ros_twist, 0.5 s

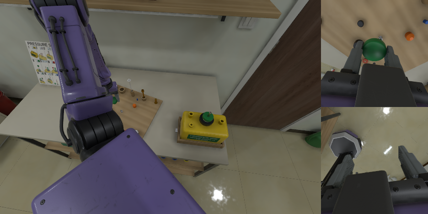R 416 -569 465, 0 0 -100, 0 -100 0, 94. L 203 590 125, -1 0 -100, 88 -48 -1, 46. Base. Head 48 56. Camera 98 53 746, 37 42 -83, 74 -67 0

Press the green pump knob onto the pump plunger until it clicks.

right_twist: {linear: {x: 0.000, y: 0.000, z: 0.000}, angular: {x: 0.00, y: 0.00, z: 0.00}}
right_gripper: {position: 0.094}
left_twist: {linear: {x: 0.118, y: -0.184, z: 0.096}, angular: {x: 0.01, y: -0.01, z: -0.56}}
left_gripper: {position: 0.042}
cmd_vel: {linear: {x: 0.000, y: 0.000}, angular: {z: 0.000}}
head: {pan: 0.00, tilt: 0.00}
